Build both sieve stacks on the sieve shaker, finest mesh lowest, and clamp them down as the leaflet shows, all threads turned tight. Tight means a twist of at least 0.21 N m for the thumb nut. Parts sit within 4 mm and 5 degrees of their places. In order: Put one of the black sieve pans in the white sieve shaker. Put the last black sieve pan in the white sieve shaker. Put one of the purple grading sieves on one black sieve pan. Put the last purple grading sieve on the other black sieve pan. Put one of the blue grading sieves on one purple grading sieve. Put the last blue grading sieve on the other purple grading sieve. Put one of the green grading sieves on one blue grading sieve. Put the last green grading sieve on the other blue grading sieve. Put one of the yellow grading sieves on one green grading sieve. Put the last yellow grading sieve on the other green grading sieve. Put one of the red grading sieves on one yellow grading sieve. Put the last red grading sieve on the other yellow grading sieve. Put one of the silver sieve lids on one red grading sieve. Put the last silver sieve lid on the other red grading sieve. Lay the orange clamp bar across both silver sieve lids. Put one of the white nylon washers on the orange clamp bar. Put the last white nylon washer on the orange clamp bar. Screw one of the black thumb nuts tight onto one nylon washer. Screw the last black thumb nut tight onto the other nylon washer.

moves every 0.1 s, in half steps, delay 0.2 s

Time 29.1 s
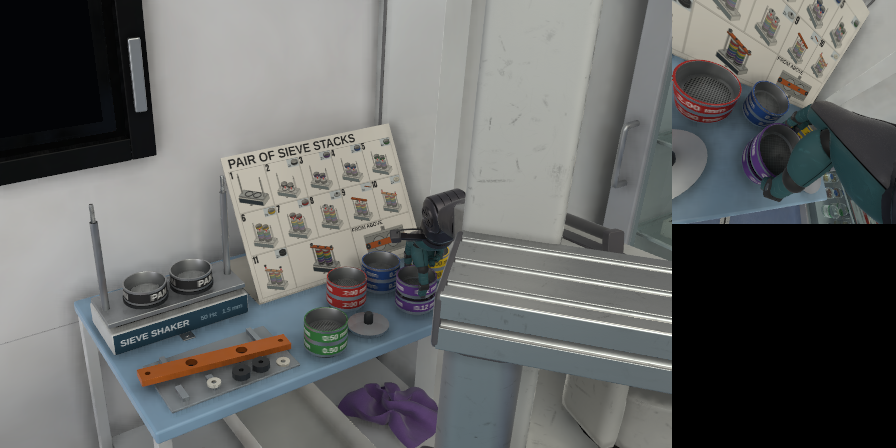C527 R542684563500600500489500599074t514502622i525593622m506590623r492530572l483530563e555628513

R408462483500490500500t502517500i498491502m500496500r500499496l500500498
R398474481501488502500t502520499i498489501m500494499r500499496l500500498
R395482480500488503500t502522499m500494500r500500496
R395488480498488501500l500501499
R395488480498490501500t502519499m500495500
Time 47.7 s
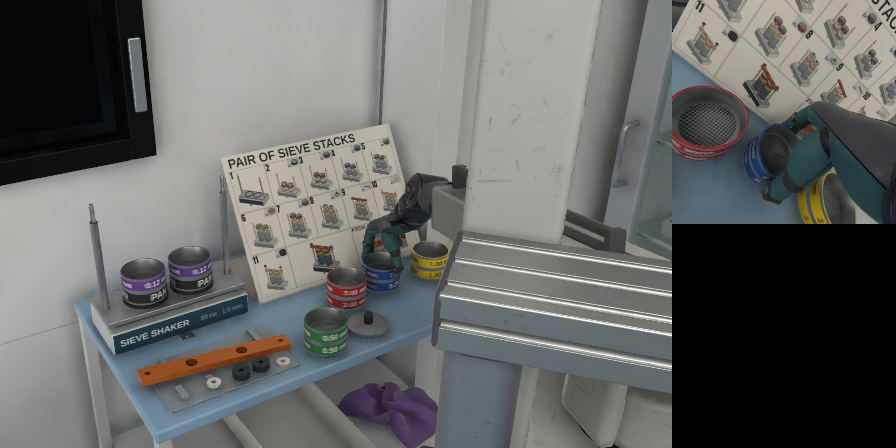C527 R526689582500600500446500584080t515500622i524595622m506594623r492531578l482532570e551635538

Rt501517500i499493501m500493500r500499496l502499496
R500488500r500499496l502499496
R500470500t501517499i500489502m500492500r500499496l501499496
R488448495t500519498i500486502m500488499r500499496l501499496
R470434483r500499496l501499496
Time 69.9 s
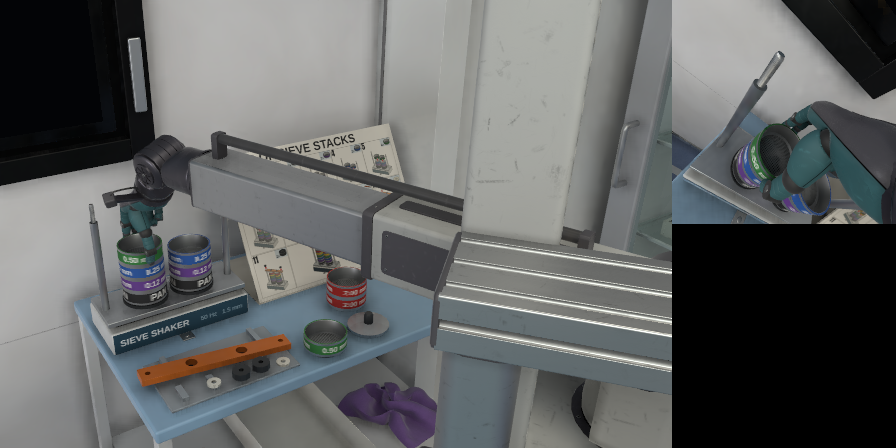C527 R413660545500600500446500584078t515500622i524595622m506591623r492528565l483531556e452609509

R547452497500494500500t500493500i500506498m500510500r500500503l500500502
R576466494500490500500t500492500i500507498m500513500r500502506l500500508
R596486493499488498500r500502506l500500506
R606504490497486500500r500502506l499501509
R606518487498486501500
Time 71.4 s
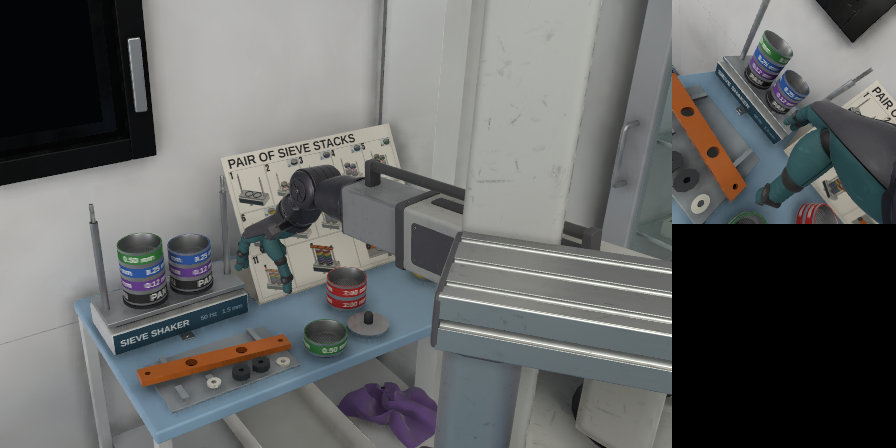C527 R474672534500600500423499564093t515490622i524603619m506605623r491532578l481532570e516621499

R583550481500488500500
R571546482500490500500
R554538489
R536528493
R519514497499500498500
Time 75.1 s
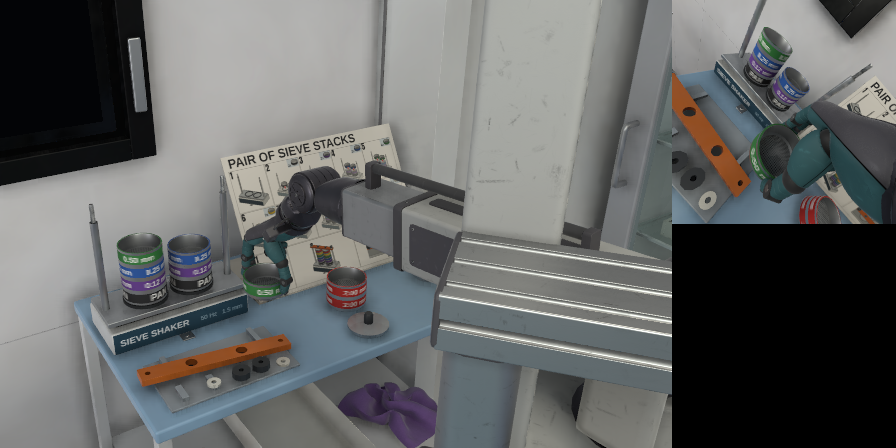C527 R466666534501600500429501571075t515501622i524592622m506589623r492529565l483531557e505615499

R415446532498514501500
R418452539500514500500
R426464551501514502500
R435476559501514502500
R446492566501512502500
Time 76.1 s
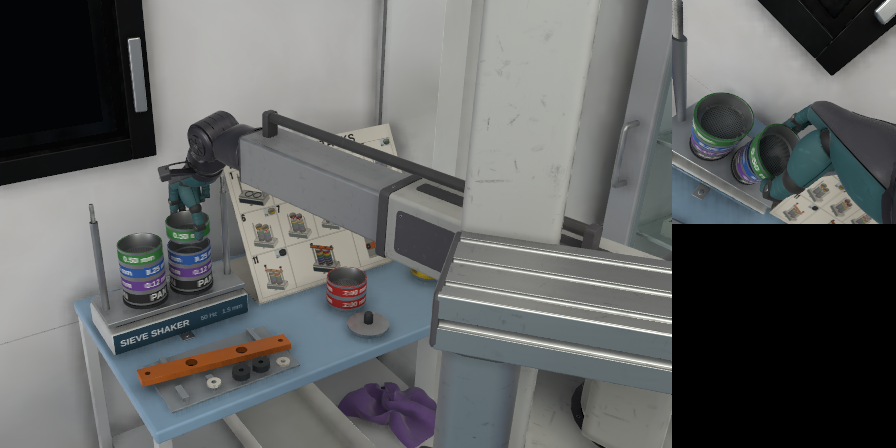C527 R433655557500600500446501584075t515501622i524592622m506589623r492529565l483531556e469605519

hold
hold
hold
R503504503
R503512503
R503516503
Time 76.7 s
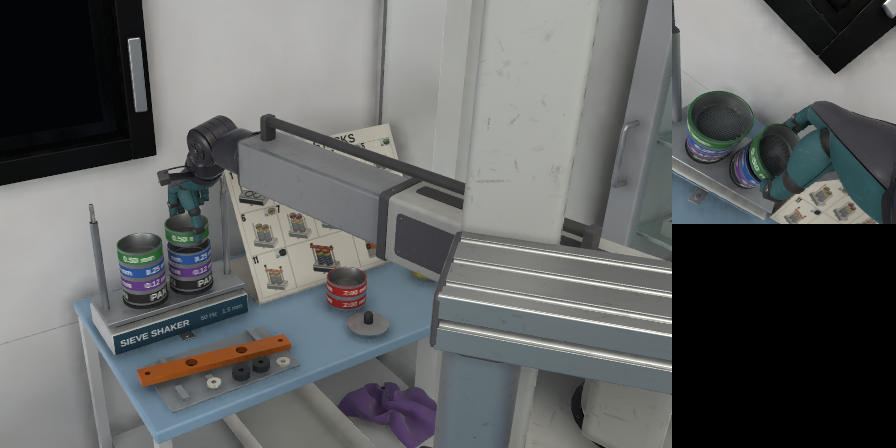C527 R433656557500600500446500584075t515501622i524592622m506589623r492529565l483531556e469606519

R503516503
R503514503
R503512503
R503508500
R503502500
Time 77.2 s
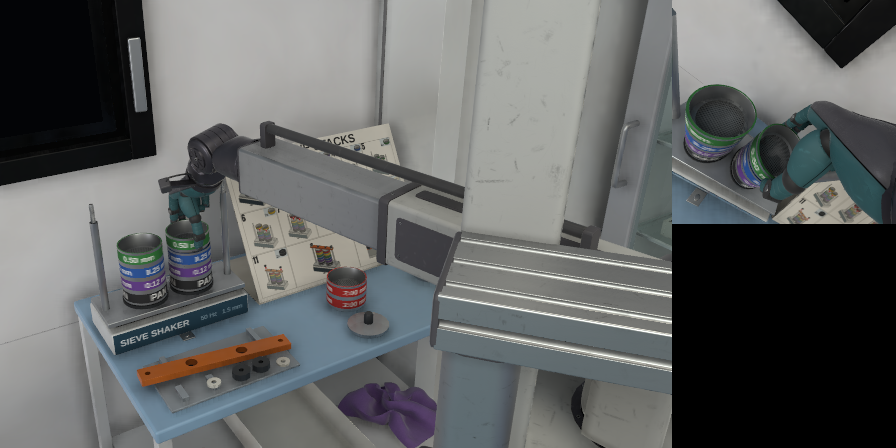C527 R433660558500600500446500584075t515501622i524592622m506589623r492529565l483531556e469610519

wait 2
Rt501510500i500496501m500497500r500500499
R501500502t500501500i500501500m500501500r500500499l500500499
R501498502t500499500r499500500l499500500
R503494500r499500500l500500501
R503478500t500499500i500501500m500501500r501500500l501500501
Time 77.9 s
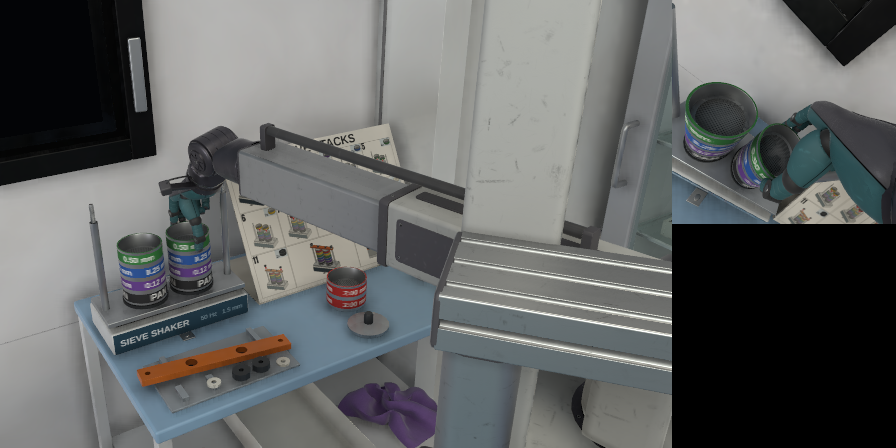C527 R433661558500600500446500584077t515500622i524594622m506590623r492529565l483531556e469610520

R506460498t500499500r501500500
R516438492t500495500i500504499m500505500
R530428480t500492500i500506498m500511500r500500504l500500506
R552436462t500492500i500508498m500513500r500499506l500499507
R570456447t500496500r499502508l499501507
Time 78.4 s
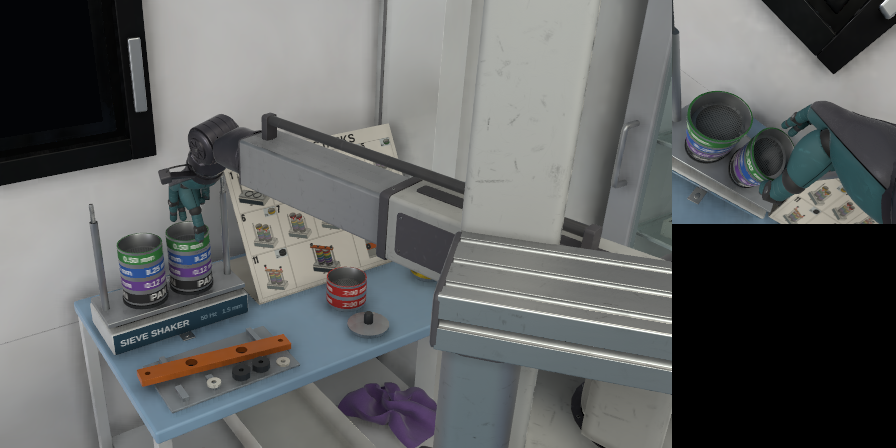C527 R435651556500600500446500584085t515496622i524597621m506594623r492529566l483531556e472601517

R586480444r499502506l499501505
R594498450r499502505
R602514472r500501504l500501506
R608522496
R609528521l500501504
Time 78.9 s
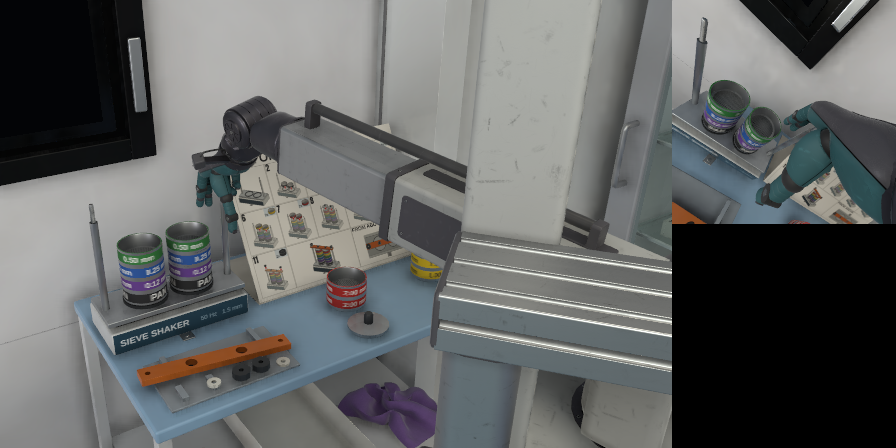C527 R454644544499600501446499584093t515490622i524604619m506605623r491530576l482531566e493597504

R604532538
R599534550499502498500
R597534554
R596534556
R596534556
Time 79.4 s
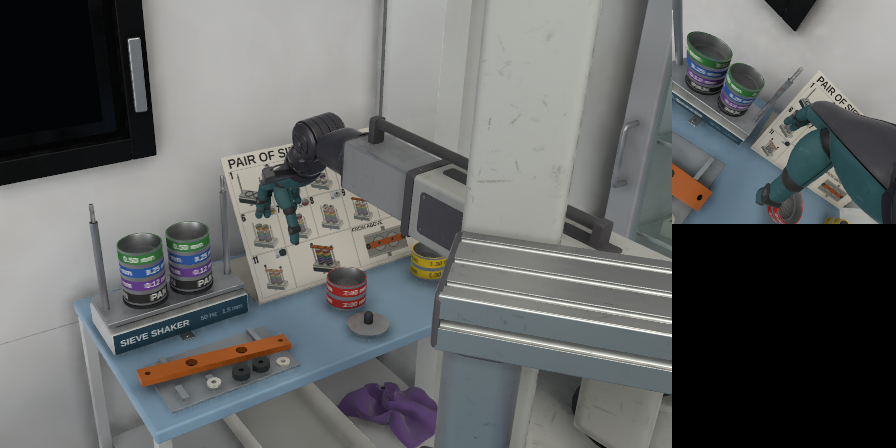C527 R480652551500600500446500584093t515490622i524604619m506605623r492531578l482532570e516604511

R594534557
R596534556
R596534556
R596534556
R596534556
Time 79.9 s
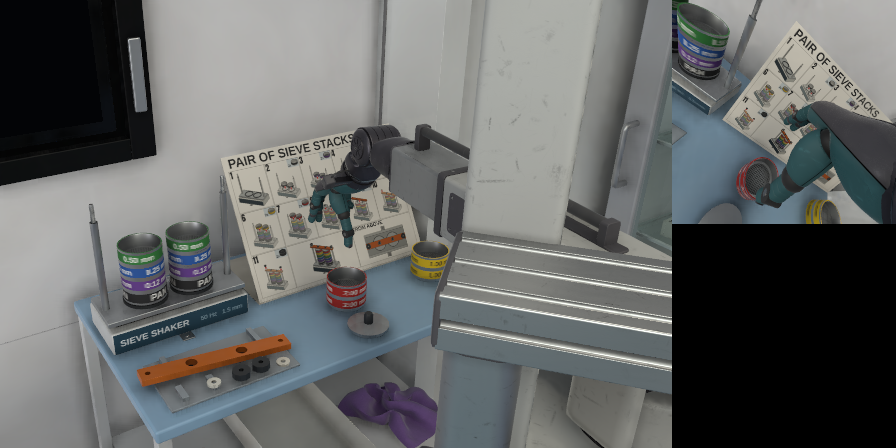C527 R505661565500600499446500584093t515490622i524604619m506605623r492531578l482532570e536612523

R596534556
R594534557
R594534557
R594534554
R594534554
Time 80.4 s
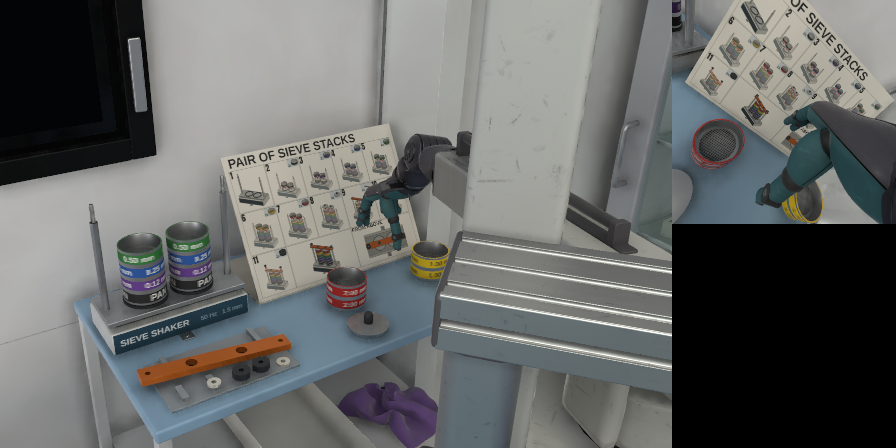C527 R529670580500600499446500584093t515490622i524604619m506605623r492531578l482532570e556619536

R586534551
R577530545
R559526534
R541522521
R522512511
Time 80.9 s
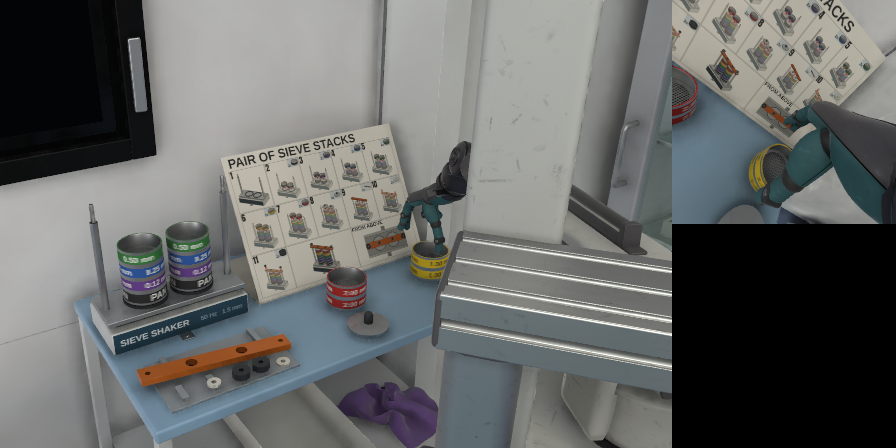C527 R550679593499600499446500584093t515490622i524604619m506605623r492531578l482532570e572626548

R508504504
hold
hold
hold
hold
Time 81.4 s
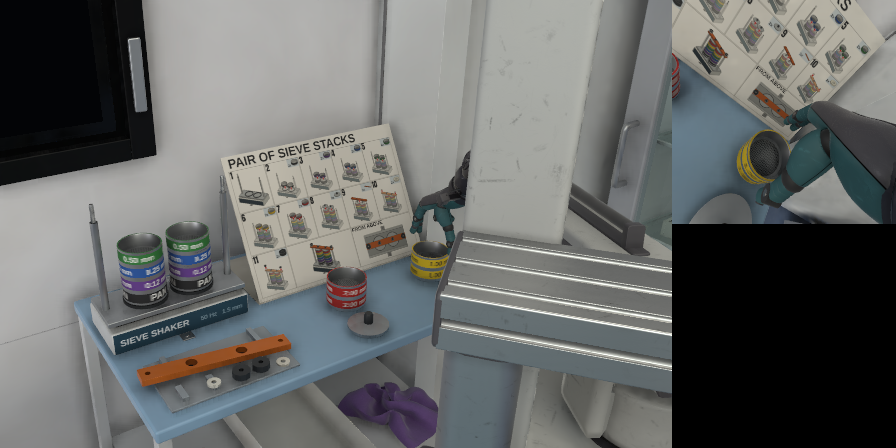C527 R554681595500600500446500584093t515490622i524604619m506605623r492531578l482532570e574628549

hold
hold
R502498499
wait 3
R500520500
R498538501
R498542501
R501534502
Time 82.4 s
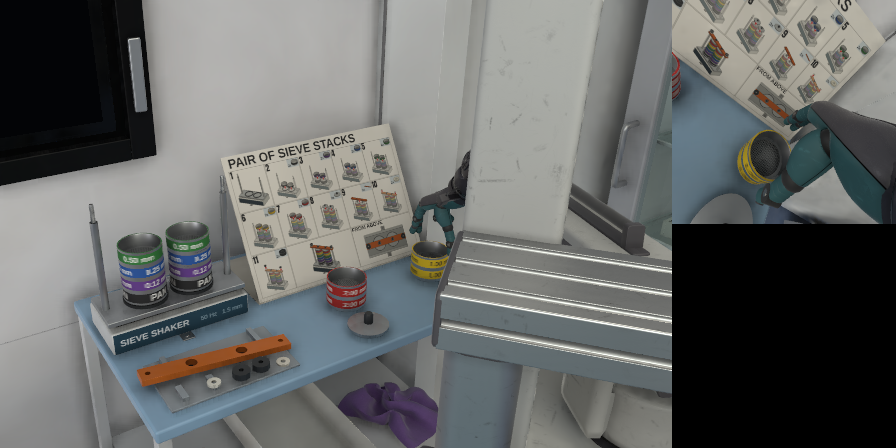C527 R554684595500600500446500584093t515490622i524604619m506605623r492531578l482532570e574631549

R503518500
R503506500
hold
hold
Rt500504500i500497501m500496500
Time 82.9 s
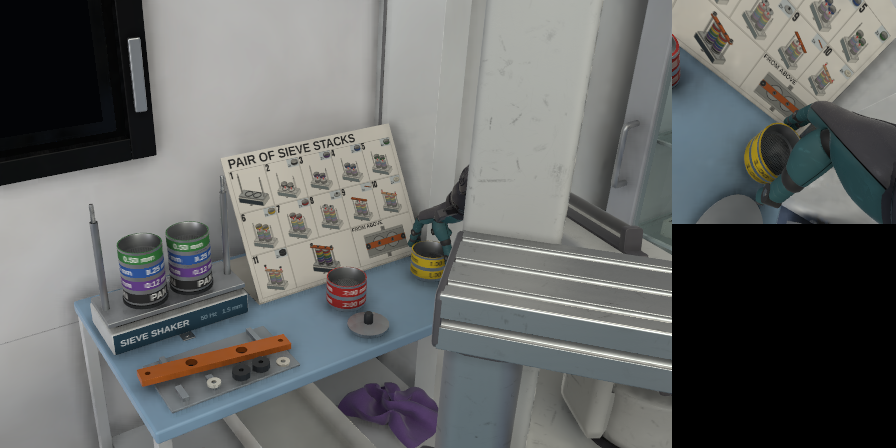C527 R553689595500600500446500584093t515490622i524604619m506605623r492531578l482532570e574635549

Rt500507500i500494502m500493500
Rt500509500i500491503m500490500
Rt500510500i500490503m500490500
Rt500501500i500499500m500498500
Rt500505500i499499500m500499500r500500497l501500499
Rt501513501i499496501m500496501r500499496l501499496
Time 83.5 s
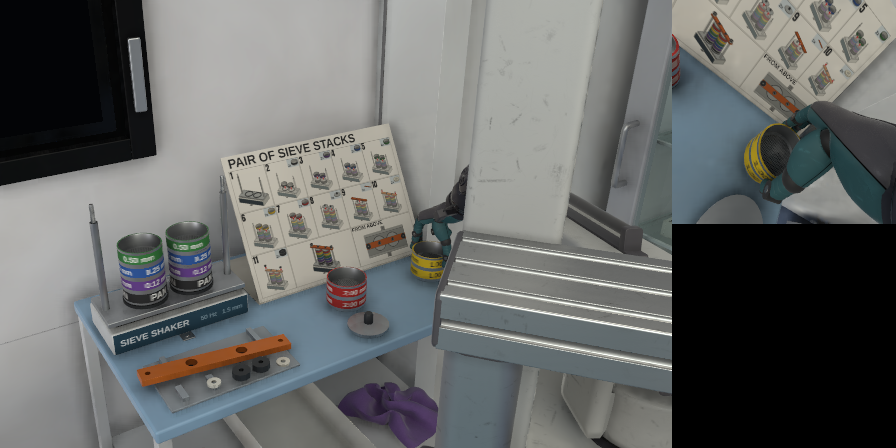C527 R553689595500600500446500584079t515500622i524595622m506594623r492531578l482532570e574635549

Rt501517500i499493501m500493500r500499496
R500488500t501514500r500499496l502499496
R496470498t501517499i500489502m500492499r500499496l502500496
R477452488t501520498i500486502m500489499r500499496l501500496
R453442474r500499496l501499496
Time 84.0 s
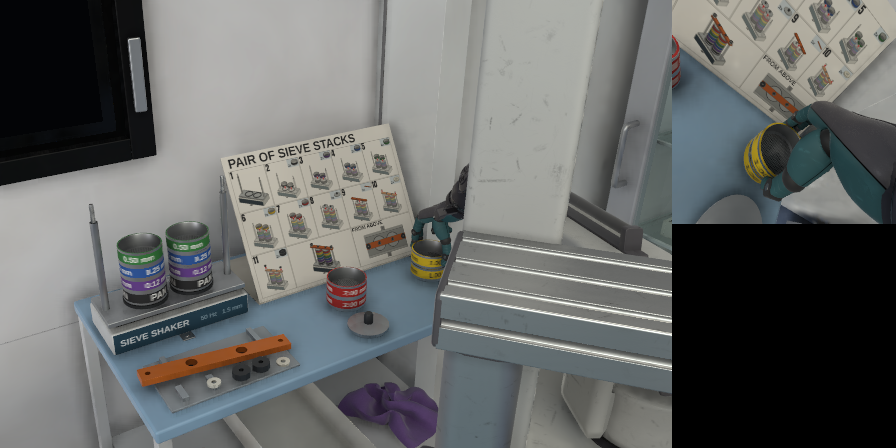C527 R553687595500600500446500584075t515503623i524595622m506592623r492530573l484531564e573633549

R428444461i499487502r500499496l500499496
R413450455t501521499i499490502m500492500r500499496l500500497
R405458451t501519499m500493499r500499496
R402462451t501521499m500492500r500500496l500501499
R402464451l500501499
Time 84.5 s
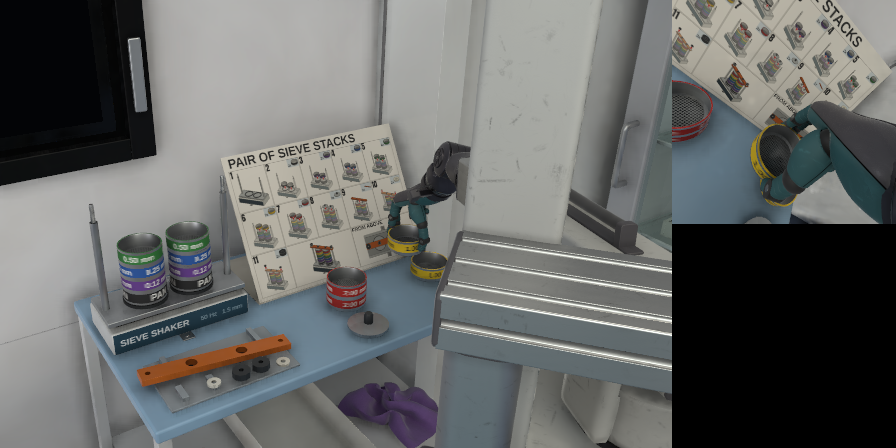C527 R534674585500600500446500584075t515501622i524593622m506590623r492528568l483530558e558622539

R404464450r500500497
R404464450t502522499r500500497
R404464450
R404464450
R402464451
